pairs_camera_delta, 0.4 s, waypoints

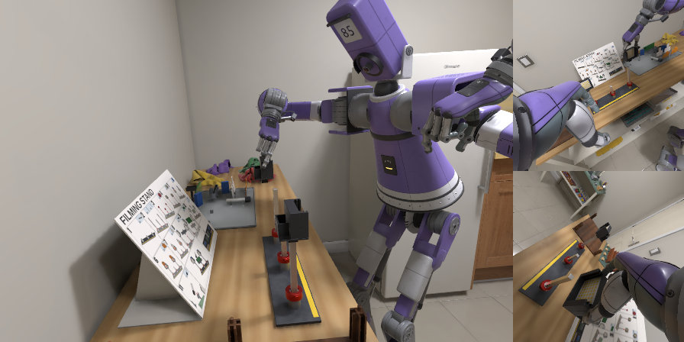R 24 -34 906, -31 92 24, 5 26 -96, 52, tips 15 1 125, 15 93 127, 6 44 63, -10 43 56. L 388 -51 574, 8 87 48, 100 -5 -7, 29, tips 15 -16 124, 15 -78 125, 7 -43 74, -10 -40 66. Base. Camera 1283, -6 -97 -25

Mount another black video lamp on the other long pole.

R: position x=+31 y=+6 z=-35 rotation rx=-0.1 ry=+0.0 rz=-0.2 grip=-15 thumb thumb_x=+1 thumb_y=+13 thumb_z=+0 index index_x=+0 index_y=-9 index_z=+1 middle middle_x=+0 middle_y=+0 middle_z=+0 ring ring_x=+0 ring_y=+0 ring_z=+0 | L: position x=+0 y=+0 z=+0 rotation rx=+0.0 ry=+0.0 rz=+0.1 thumb thumb_x=-1 thumb_y=+1 thumb_z=+0 index index_x=+0 index_y=+0 index_z=+0 middle middle_x=+0 middle_y=+0 middle_z=+0 ring ring_x=+0 ring_y=+0 ring_z=-1 | base forward=+0 left=+0 turn_left=+0.0
